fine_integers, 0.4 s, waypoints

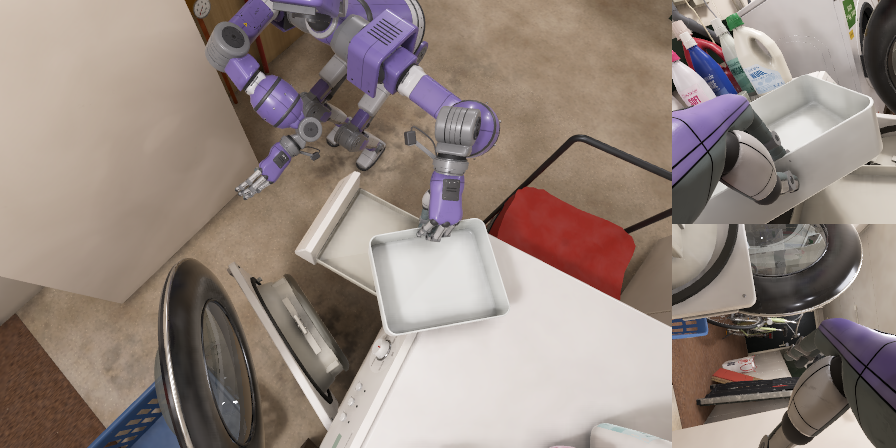R 613 116 700, 66 -52 -55, 75 50 43, 96, tips 15 -12 123, 21 106 124, 4 106 125, -13 107 122. L 488 586 930, 32 5 -94, -68 -68 -27, 0, tips 16 -37 124, 21 -50 126, 5 -49 123, -12 -46 121. Camera 780 627 1691, -22 -23 -95, -67 74 -2
61307,11567,70047,12262,17699,-697,9600,1495,-1206,12306,2111,10569,12423,394,10636,12531,-1255,10673,12161,48830,58581,92996,-26967,11515,-4173,0,1565,-3710,12412,2127,-5008,12557,520,-4895,12264,-1173,-4608,12150

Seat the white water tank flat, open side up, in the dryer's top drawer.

61324,11544,70061,12263,17697,-696,9600,1492,-1200,12307,2112,10562,12425,393,10631,12533,-1256,10666,12164,44558,53792,92950,-24185,17652,-4810,0,1877,-7217,10609,1814,-2655,11371,466,-4450,11995,-1112,-4136,11888
